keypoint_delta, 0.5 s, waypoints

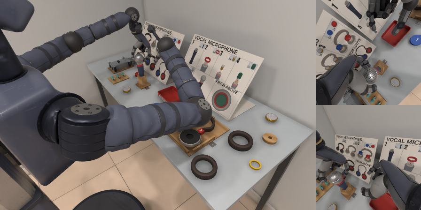R -28 429 905, -49 74 45, 67 0 74, 29, tips 15 16 124, 15 78 126, 6 44 74, -10 40 66, -22 39 60. L -144 454 1002, -46 89 -7, -84 -46 -28, 58, tips 16 -10 124, 24 -83 125, 6 -83 126, -10 -42 58, -22 -41 53. Base. Camera 637, -5 62 78, 100 9 0

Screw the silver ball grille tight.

R500500500497500496503500503t500499500m499500500r500500500l500500500 L457500547643498358523502461t499500500i500499500m500499500r500501505l500501504 B500500500
